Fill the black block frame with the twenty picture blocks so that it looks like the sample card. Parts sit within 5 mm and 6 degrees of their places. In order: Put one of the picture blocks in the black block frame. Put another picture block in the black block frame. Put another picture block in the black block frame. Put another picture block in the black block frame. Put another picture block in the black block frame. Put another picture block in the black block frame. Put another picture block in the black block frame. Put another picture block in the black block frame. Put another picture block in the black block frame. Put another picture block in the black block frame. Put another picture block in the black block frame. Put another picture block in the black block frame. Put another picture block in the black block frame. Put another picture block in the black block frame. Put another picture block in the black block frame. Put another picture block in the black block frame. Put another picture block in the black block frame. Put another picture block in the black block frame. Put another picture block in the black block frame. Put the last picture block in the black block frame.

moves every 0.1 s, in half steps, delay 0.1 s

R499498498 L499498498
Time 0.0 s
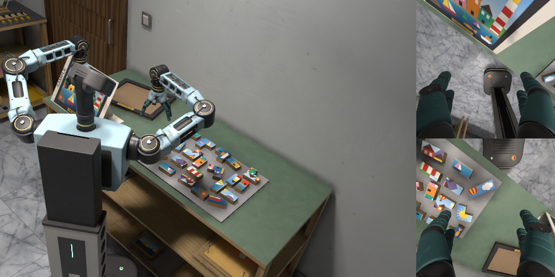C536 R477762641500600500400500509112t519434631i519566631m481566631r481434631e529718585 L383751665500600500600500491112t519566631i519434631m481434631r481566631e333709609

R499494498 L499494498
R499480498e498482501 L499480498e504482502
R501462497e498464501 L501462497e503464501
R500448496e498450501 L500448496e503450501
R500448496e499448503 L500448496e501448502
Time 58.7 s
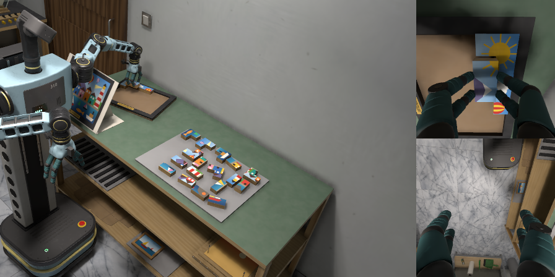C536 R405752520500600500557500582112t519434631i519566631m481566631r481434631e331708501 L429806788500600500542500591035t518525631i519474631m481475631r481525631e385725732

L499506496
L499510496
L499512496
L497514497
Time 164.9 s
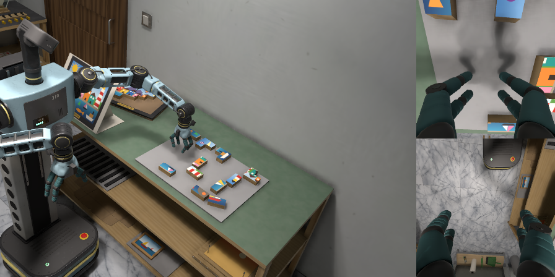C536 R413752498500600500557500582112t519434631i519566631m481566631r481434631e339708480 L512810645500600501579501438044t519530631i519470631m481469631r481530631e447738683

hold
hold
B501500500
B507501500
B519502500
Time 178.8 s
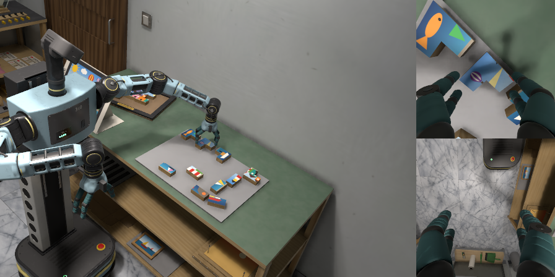C536 R440752483500600500557500582112t519434631i519566631m481566631r481434631e366708465 L545810665498600502600502505087t519552631i519449631m481449631r481552631e472736671

L499502501
L500506500500500497500
L500510500
L499512499
L499514499
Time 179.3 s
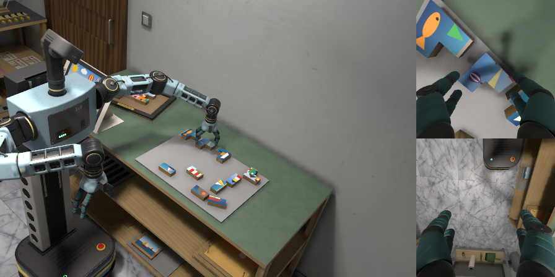C536 R440752483500600500557500582112t519434631i519566631m481566631r481434631e366708465 L545811665499600502600501505087t519552631i519449631m481449631r481552631e472736671

L497514500
L497514500
L497514500
L497512500
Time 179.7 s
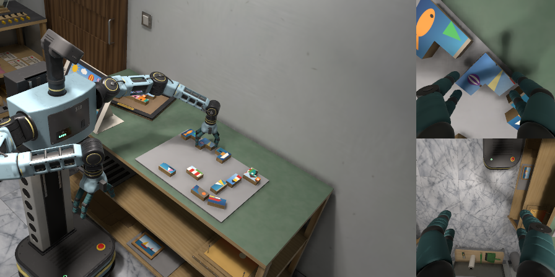C536 R440752483500600500557500582112t519434631i519566631m481566631r481434631e366708465 L545814665499600502600501505087t519552631i519449631m481449631r481552631e472737671

L497512500
hold
hold
hold
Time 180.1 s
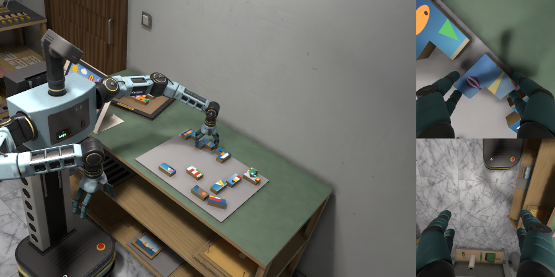C536 R440752483500600500557500582112t519434631i519566631m481566631r481434631e366708465 L545816665499600502600501505087t519552631i519449631m481449631r481552631e472738670

Lt500490500i500509500m500510500r500491500
Lt500488500i500511500m500512500r500488500
Lt500489500i500511500m500511500r500488500
Lt500500501i500503500m500503500r500497500
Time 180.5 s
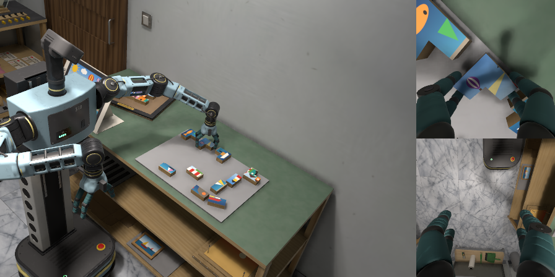C536 R440752483500600500557500582112t519434631i519566631m481566631r481434631e366708465 L545816665499600502600501505076t519546632i519454631m481454631r481547631e472738670

Lt500497501i500509501m500510501r500491501
Lt500493500i500515500m500516500r500486500
Lm500515500
Lt500492500i500513500
hold
Lt499492500r500486500
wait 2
L497486500
L497474500
L497456500
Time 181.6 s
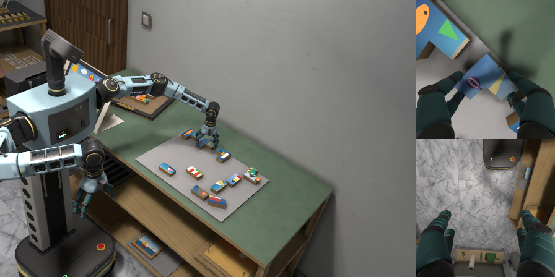C536 R440752483500600500557500582112t519434631i519566631m481566631r481434631e366708465 L545814665499600502600501505075t519545631i519455631m481455631r481546631e472738671

L496444501
L488446514500508500500
L477458533500516500500
L460472563500532500500
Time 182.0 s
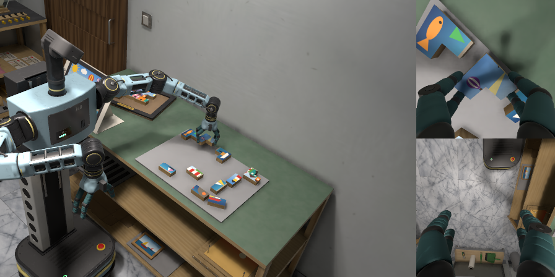C536 R440752483500600500557500582112t519434631i519566631m481566631r481434631e366708465 L544807668499600503600501501075t519545631i519455631m481455631r481546631e470734674

L443480593500544500500
L425486621499558501500
L413490641499566501500
L407492652497572500500e435444545
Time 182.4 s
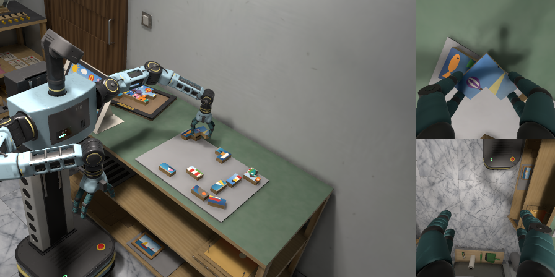C536 R440752483500600500557500582112t519434631i519566631m481566631r481434631e366708465 L533805686500600502595501470074t519545631i519455631m481455631r481546631e461726682

L406492656499574499500
L404494658499576499500
L403498659500576500500
L404500660500576500500
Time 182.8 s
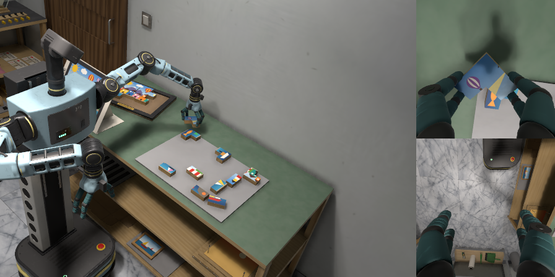C536 R440752483500600500557500582112t519434631i519566631m481566631r481434631e366708465 L520805707501600501579500439074t519545631i519455631m481455631r481546631e452719687

L406500656501576501500
L414502645501570501500
L423502625501562501500
L441504598501548501500
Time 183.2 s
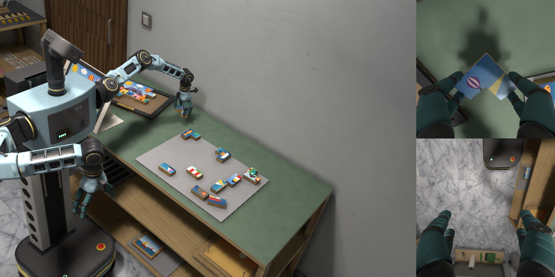C536 R440752483500600500557500582112t519434631i519566631m481566631r481434631e366708465 L506806730501600500551500414074t519545631i519455631m481455631r481546631e449720689

L457504568501534501500
L475504540501520501500
hold
hold
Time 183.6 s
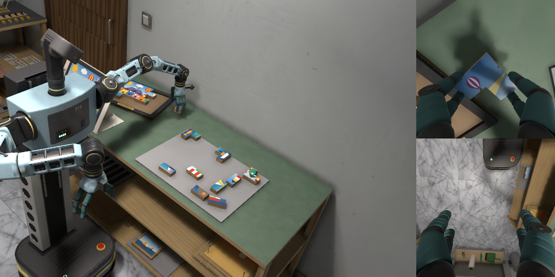C536 R440752483500600500557500582112t519434631i519566631m481566631r481434631e366708465 L501807739500600500537500407074t519545631i519455631m481455631r481546631e451724688

L497498500501502499500
hold
hold
hold
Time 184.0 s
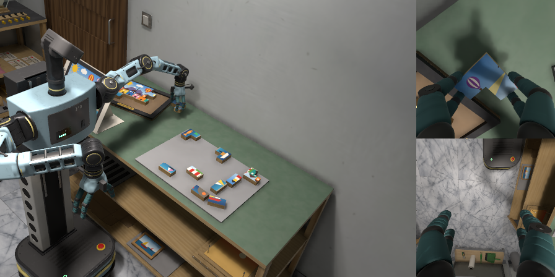C536 R440752483500600500557500582112t519434631i519566631m481566631r481434631e366708465 L501807739500600500536500407074t519545631i519455631m481455631r481546631e450724688

B499500500
B493502500
B480505499
B466508499
